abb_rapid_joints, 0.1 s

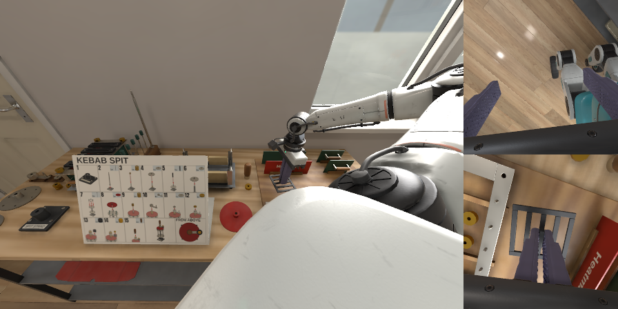R joints 48 115 -76 114 -84 61 -49, 229 -555 78, 0 0 -100, 74 -67 0, 7. L joints 12 128 26 129 -37 92 -135, 248 279 365, 0 0 -100, 0 -100 0, 128. Torso joints 338. Base. Head -52 38. Camera 123 -68 560, 49 -62 -61, -79 -61 0
T_ROB_R: MoveAbsJ [47.8,115.3,-76.1,113.6,-83.6,60.7,-49.1], vmax, fine, tool0;
T_ROB_R: g_MoveTo 7.4;
T_ROB_L: MoveAbsJ [11.9,127.5,26.0,128.9,-37.4,92.0,-135.1], vmax, fine, tool0;
T_ROB_L: g_MoveTo 128.0;
Set_torso [337.6];
Set_base [0.0,0.0,0.0];
Set_head [-52.1,37.7];

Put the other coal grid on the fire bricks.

T_ROB_R: MoveAbsJ [51.2,117.1,-70.5,114.4,-80.9,69.1,-51.6], vmax, fine, tool0;
T_ROB_R: g_MoveTo 0.4;
T_ROB_L: MoveAbsJ [11.8,127.5,25.9,128.9,-37.5,91.9,-135.1], vmax, fine, tool0;
